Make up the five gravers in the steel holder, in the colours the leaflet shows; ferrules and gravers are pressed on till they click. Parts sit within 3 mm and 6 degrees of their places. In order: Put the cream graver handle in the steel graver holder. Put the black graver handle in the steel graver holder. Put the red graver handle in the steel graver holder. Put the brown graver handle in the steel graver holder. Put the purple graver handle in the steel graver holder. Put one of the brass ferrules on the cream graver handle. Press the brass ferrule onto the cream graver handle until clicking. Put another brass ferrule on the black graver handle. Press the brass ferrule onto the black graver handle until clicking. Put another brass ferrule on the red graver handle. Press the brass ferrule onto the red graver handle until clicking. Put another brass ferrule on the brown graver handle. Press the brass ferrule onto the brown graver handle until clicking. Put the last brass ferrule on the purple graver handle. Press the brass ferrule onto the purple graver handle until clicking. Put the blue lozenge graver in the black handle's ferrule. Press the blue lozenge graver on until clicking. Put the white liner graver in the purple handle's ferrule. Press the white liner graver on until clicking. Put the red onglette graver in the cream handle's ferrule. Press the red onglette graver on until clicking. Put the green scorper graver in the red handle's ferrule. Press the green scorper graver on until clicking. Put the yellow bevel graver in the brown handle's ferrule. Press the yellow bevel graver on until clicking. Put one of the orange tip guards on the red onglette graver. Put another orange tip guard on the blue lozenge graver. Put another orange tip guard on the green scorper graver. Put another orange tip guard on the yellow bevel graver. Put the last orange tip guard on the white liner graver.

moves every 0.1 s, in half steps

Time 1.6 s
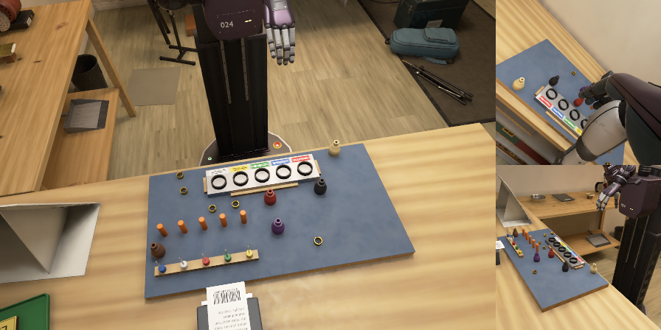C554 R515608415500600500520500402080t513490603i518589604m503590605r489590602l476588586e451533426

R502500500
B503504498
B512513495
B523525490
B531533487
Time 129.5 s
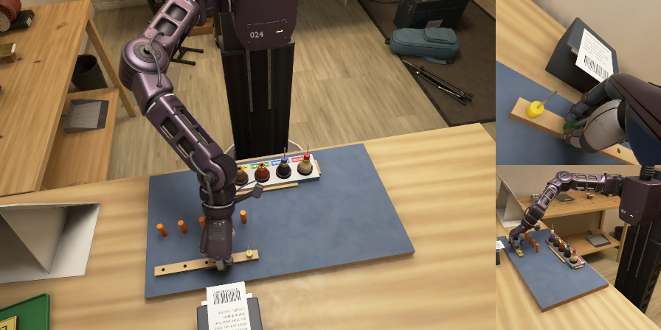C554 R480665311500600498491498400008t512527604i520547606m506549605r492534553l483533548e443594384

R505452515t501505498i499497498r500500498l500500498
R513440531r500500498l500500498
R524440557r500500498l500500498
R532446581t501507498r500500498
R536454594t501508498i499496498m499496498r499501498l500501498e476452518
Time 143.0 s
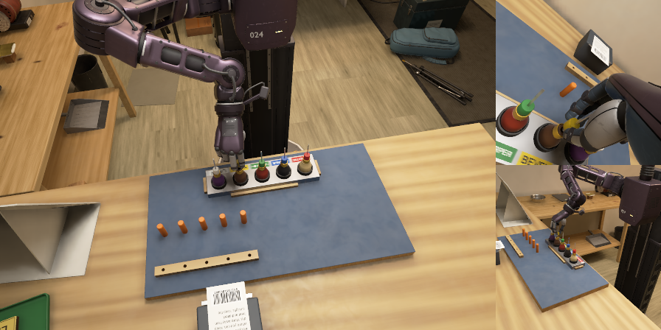C554 R487648363500600498497498400008t512528605i520548606m505549605r492536549l482534544e425578395

R502510502
hold
hold
hold
R502502502
R502506502
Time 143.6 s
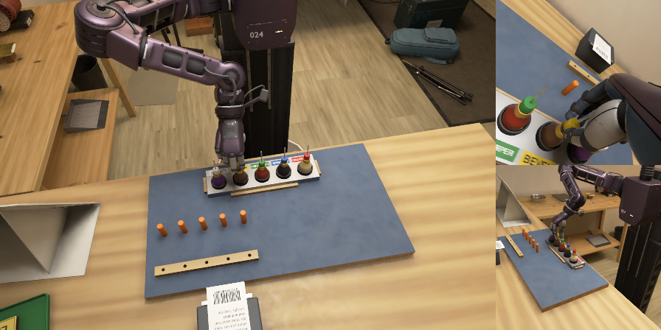C554 R487650363500600498497498400008t512528605i520548606m505549605r492536549l482534544e425579395

R502508502
hold
R502502502
hold
hold
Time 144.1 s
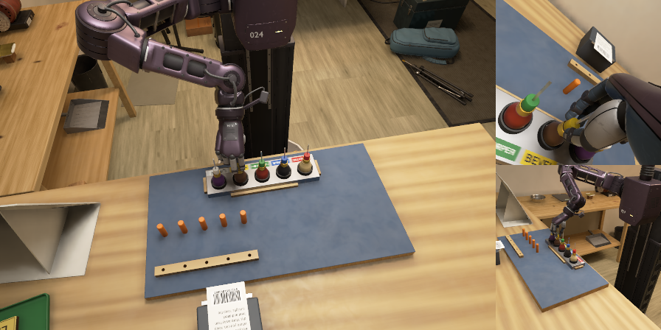C554 R487651363500600498497498400008t512529605i520548606m505549605r492536549l482534544e425580394

R502498500t501506498i499495498
Rt500502500i500498500m500499500
R502496502t500499500i500501500m500501500
R502492502t500497500i500503500m500503500
R500484502t500497500i500504500m500504500
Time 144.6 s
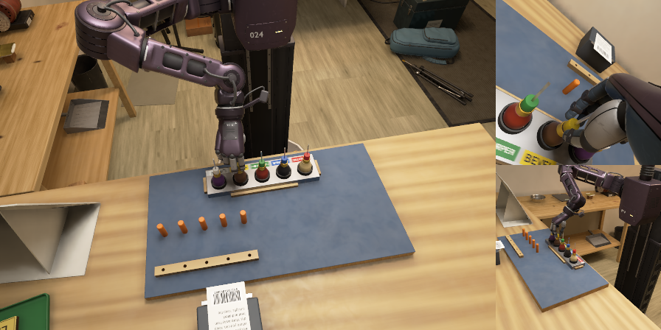C554 R487650363500600498497498400011t512526605i521550606m505551605r492536549l482534544e425579394

R498476502
R500482502t501500500i499504500m500501500r500499501l500500501
Ri499502499r500499504l500499502
Ri499501499r500499504l500498503
Ri500499499r500499504
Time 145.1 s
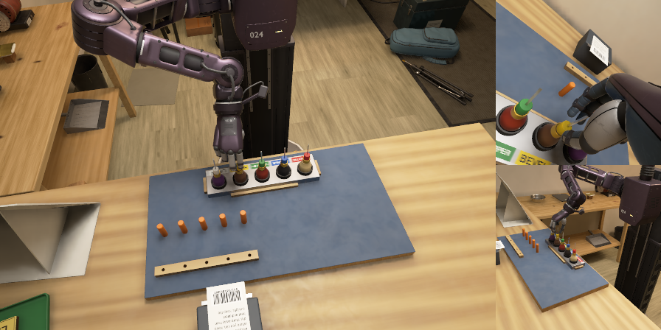C554 R486647363500600498497498400015t512525605i520554606m505553605r492535552l482533546e424578396

Rt500506500i500494500m500495500r500499503l500500504
hold
Rt500506500i500494500m500495500
Rt500506500i500494500m500495500
Rt500505500i500494500m500495500
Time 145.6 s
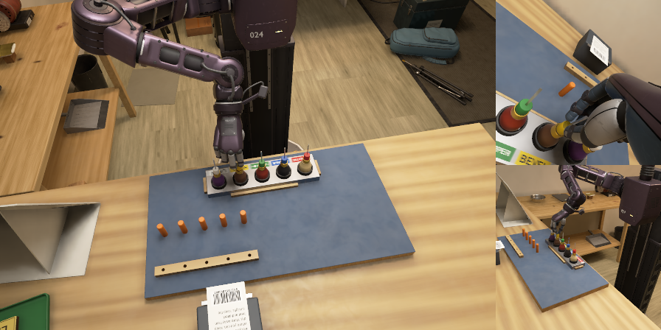C554 R486647363500600498497498400002t512532605i520547606m505547605r492534555l482533550e424578396

Rt500505500i500495500m500495500
Rt500503499m500499499
Rt500503499i500497499m500499499l500500499
hold
R502500502t500503499m500498500r500500499
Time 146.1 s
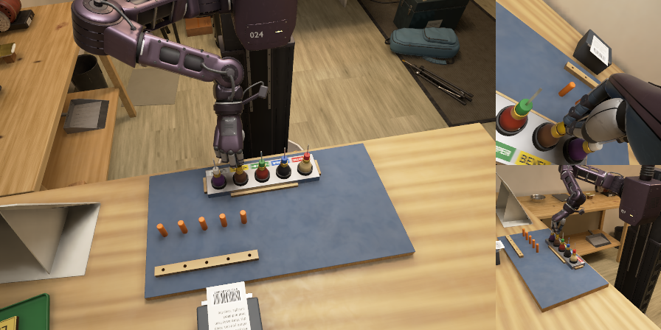C554 R486647363500600498497498400000t512536605i521542606m505544605r492534555l482533549e424578396

R502502502
R502506502
R502508500e502498498
R502512500
R502518502
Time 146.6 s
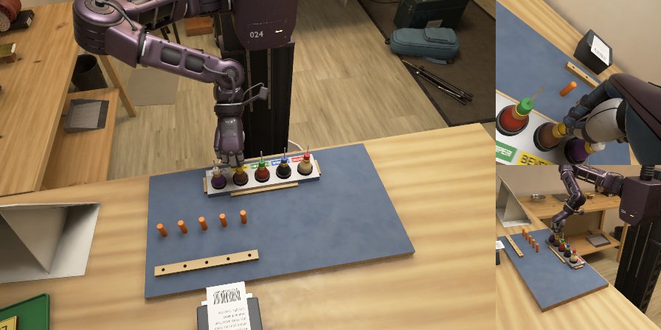C554 R486648363500600497498497400000t512535605i520541605m505542605r492533554l482533549e425578395

R500522502
R500524502
hold
R500524502
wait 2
R500512502t501502500i500502501m501502501
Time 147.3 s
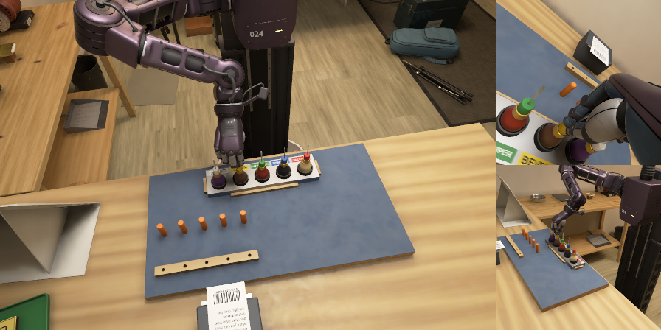C554 R486649363501600496497496400000t512535605i520540605m505542605r492533554l482533549e425578395

R500500502t501495500i501508501m501509501
R500494500t501486500i501515501m500515501r500500501l500500501
R502488500t501484499i501517500m500516500
R502480502i500513498
R502468502t500494500i499509499
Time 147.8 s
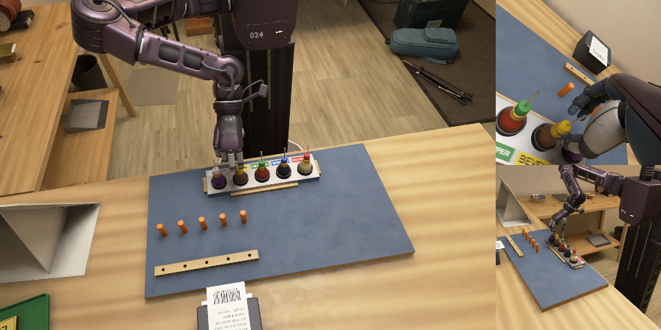C554 R486646363500600498497498400026t513520604i521558605m505560605r492533555l482533550e424577396

R496448497500502500500i499504500e491466517
R486436489500504500500
R457450468500506502500
R428474446500506502500
R412498435500506500500
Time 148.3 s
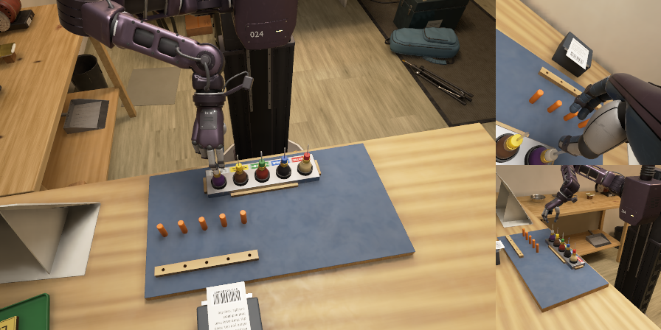C554 R475635354500600498493498400029t513518605i520561606m505560605r492533555l482533550e417572403

R410512433500506500500
R412524435500506500500
R416534436498506502500
R418540438498508502500
R419544441498508500500e487540504
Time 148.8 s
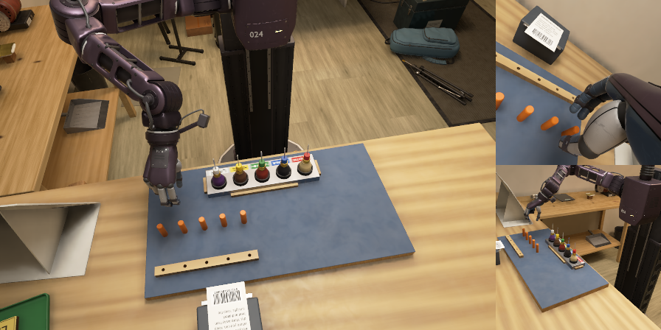C554 R452643337500600498487498401029t513518605i520561606m505560605r492534555l482533550e409580408

R430548449498506500500e492544499
R446548460500506502500
R468540476500506502500
R486530487498506500500
R496516497
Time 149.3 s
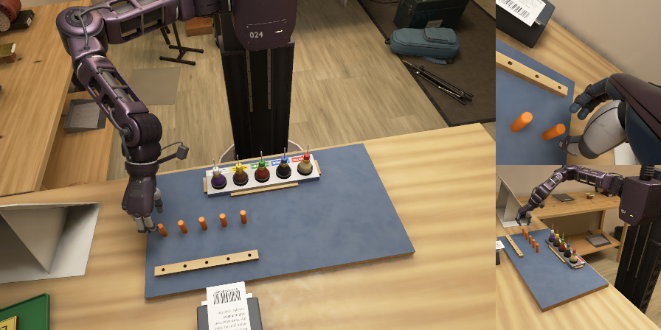C554 R441653329500600498482498402029t513518605i520561606m505560605r492534555l482533550e409588407

hold
R502500502
hold
R502502500t500507500i500494500m500495500
R500514498
R501528496t500507500i500494500m500495500
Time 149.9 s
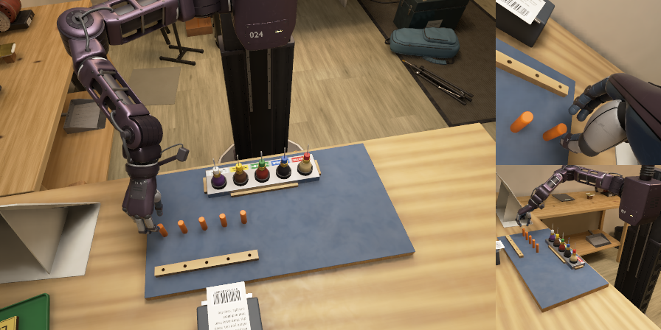C554 R441655329500600498482498402021t513523605i520556606m505557605r492534555l482533550e409589406

R500536498t500506500i500494500m500495500
R502538500t500505500i500494500m500495500
R502528502t500505500i500494500m500495500
R504518503t500506500i500494500m500495500
R502508502t500501499i500498499m500497500
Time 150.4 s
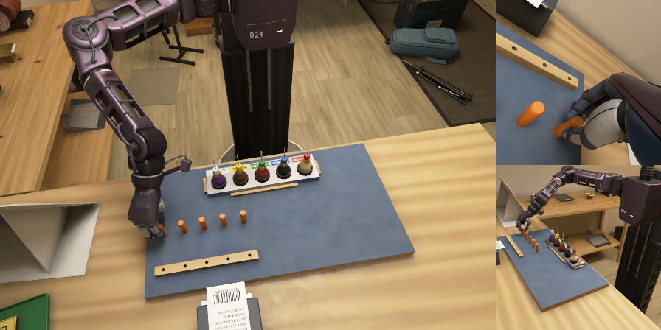C554 R441663328500600498482498402008t513529605i520549606m505550605r492534555l482533550e410593405

Rt500506498i499497499m500499499
Rt501510496i499496498m500498498r500500498l501500498
hold
Ri499495498m500497499r500500497
R502498502t501508498l500500498
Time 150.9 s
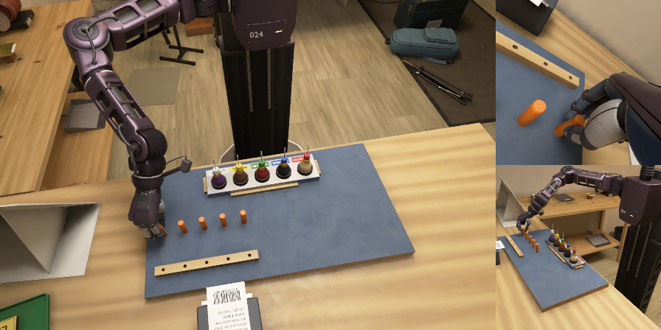C554 R441663328500600497482497402006t513531604i520549606m506550605r492533553l482533548e410593404

R502488502r500500498
R502472500
R506450503r500500498l500500498
R515436507500498500500e494470509
R541436520500496502500e502468502
